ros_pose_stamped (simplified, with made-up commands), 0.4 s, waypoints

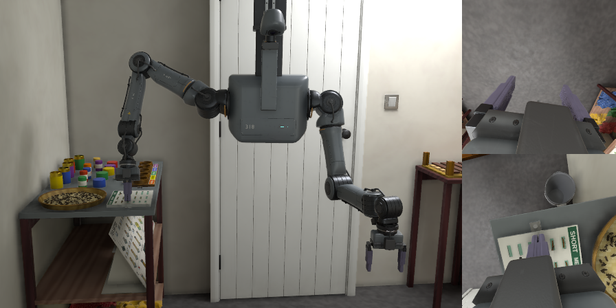R 155 -565 882, 34 5 -94, 14 -99 0, 2. L 502 383 762, 0 0 -100, 0 -100 0, 94. Base. Camera 2040 -65 1439, -98 -4 -19, -4 100 1
right_pose: {position: {x: 0.1551, y: -0.5650, z: 0.8823}, orientation: {x: -0.982, y: -0.071, z: -0.174, w: 0.013}}
right_gripper: {position: 0.0015}
left_pose: {position: {x: 0.5024, y: 0.3827, z: 0.7620}, orientation: {x: 1.000, y: 0.000, z: 0.000, w: 0.000}}
left_gripper: {position: 0.0940}
base: {forward: 0.0000, left: 0.0000, turn_left: 0.000}

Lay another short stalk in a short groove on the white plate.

right_pose: {position: {x: 0.1554, y: -0.5663, z: 0.8783}, orientation: {x: -0.983, y: -0.063, z: -0.174, w: 0.011}}
right_gripper: {position: 0.0115}
